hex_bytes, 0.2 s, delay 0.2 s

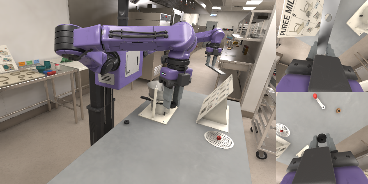R 130 239 492, 0 100 0, -88 1 -48, 31. L 550 237 1170, 0 100 0, -100 0 6, 31. Base. Camera 567, 2 38 92, 100 -6 0

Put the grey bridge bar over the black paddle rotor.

800800800800800800C85800800800800800800FF377D8017D7
